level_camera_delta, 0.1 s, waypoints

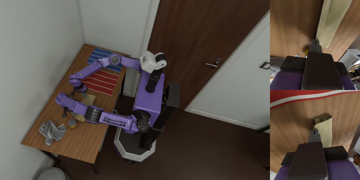R -263 1201 732, 26 96 -5, 94 -26 -21, 2. L -306 1202 558, 27 96 -5, 94 -27 -20, 2. Base. Camera 1365, 11 82 56, 99 -14 0

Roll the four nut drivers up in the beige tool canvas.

R496506501500500501501 L497506500500500499501 B500500500
